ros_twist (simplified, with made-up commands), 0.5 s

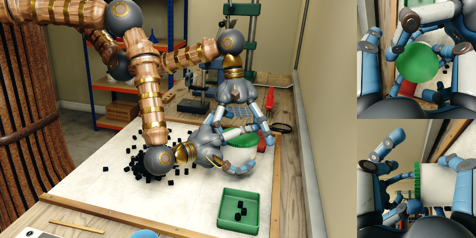R 870 -74 111, 64 77 -3, -56 43 -71, 141, tips 0 -75 179, 86 -3 177, -4 86 177, -75 0 178. L 871 -69 117, 19 -15 -97, -59 -81 1, 113, tips 0 65 178, 116 0 177, 1 -67 178, -115 0 177. Camera 942 -887 526, -29 87 -41, 95 32 1

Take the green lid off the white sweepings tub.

right_twist: {linear: {x: -0.001, y: 0.000, z: -0.008}, angular: {x: 0.00, y: 0.00, z: 0.00}}
right_gripper: {position: 0.121}
right_thumb: {thumb_x: 0.000, thumb_y: 0.000, thumb_z: 0.000}
right_index: {index_x: -0.021, index_y: 0.002, index_z: -0.002}
right_middle: {middle_x: 0.006, middle_y: -0.021, middle_z: -0.002}
right_ring: {ring_x: 0.000, ring_y: 0.000, ring_z: 0.000}
left_twist: {linear: {x: 0.000, y: 0.000, z: 0.023}, angular: {x: 0.00, y: 0.00, z: 0.00}}
left_gripper: {position: 0.098}
left_thumb: {thumb_x: 0.000, thumb_y: 0.000, thumb_z: 0.000}
left_index: {index_x: 0.000, index_y: 0.000, index_z: 0.000}
left_middle: {middle_x: 0.000, middle_y: 0.000, middle_z: 0.000}
left_ring: {ring_x: 0.000, ring_y: 0.000, ring_z: 0.000}
